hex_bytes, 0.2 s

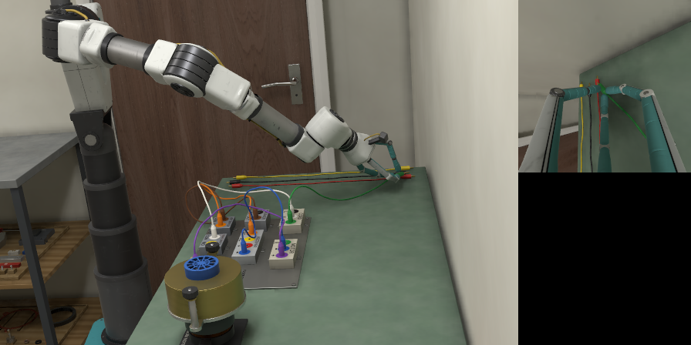R 295 633 1787, 62 64 45, -52 76 -38, 9, tips 0 -15 199, 8 4 197, -8 4 198. Base. Camera 664, -3 31 95, 99 11 0

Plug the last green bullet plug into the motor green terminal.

7FE856841800800800FFF800800800800800800800800800800800800
